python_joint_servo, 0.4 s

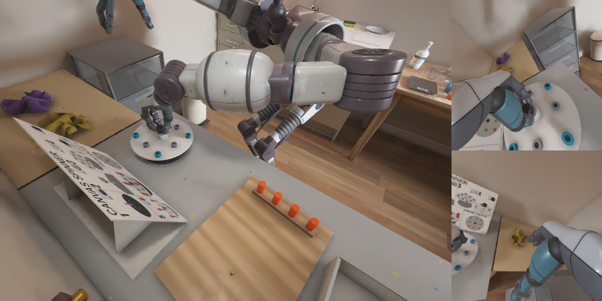R joints 147 42 -81 106 78 -91 63, 747 -105 1160, 0 0 -100, 100 0 0, 119, tips 21 -14 152, 30 130 154, 6 130 155. L joints -32 128 63 103 112 -43 -18, 761 171 907, 0 1 -100, -51 86 1, 23, tips 22 -36 153, 34 -80 155, 9 -80 154. Torso joints 294. Camera 861 782 1405, -37 -58 -72, -87 48 6
right.servo_j([2.558, 0.731, -1.422, 1.853, 1.362, -1.592, 1.105])
right.gripper.move(0.119)
right.move_thumb(0.021, -0.014, 0.152)
right.move_index(0.030, 0.130, 0.154)
right.move_middle(0.006, 0.130, 0.155)
left.servo_j([-0.555, 2.228, 1.103, 1.802, 1.957, -0.755, -0.320])
left.gripper.move(0.023)
left.move_thumb(0.022, -0.036, 0.153)
left.move_index(0.034, -0.080, 0.155)
left.move_middle(0.009, -0.080, 0.154)
torso.move(0.294)

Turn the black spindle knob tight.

left.servo_j([-0.736, 2.307, 1.317, 1.568, 2.281, -1.136, -1.097])
left.gripper.move(0.009)
left.move_thumb(0.021, -0.042, 0.152)
left.move_index(0.033, -0.076, 0.154)
left.move_middle(0.009, -0.078, 0.153)
